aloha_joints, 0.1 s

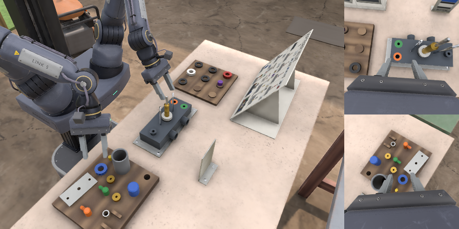R joints 19 13 30 114 -65 60 -84, 449 -304 126, 31 -39 -87, -79 -62 0, 48. L joints -30 23 -1 117 -59 36 -108, 461 71 100, 50 0 -87, 0 -100 0, 55. Torso joints 436. Base. Camera 890 -570 806, -36 57 -73, 84 54 1
[-0.531, 0.393, -0.010, 2.045, -1.024, 0.630, -1.878, 0.50, 0.339, 0.229, 0.524, 1.997, -1.131, 1.046, -1.467, 0.43, 0.436, 0.000, 0.000, 0.000]

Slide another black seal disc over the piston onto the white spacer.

[-0.430, 0.300, -0.045, 2.136, -1.044, 0.553, -1.968, 0.52, 0.338, 0.229, 0.524, 1.997, -1.132, 1.046, -1.466, 0.44, 0.436, 0.000, 0.000, 0.000]
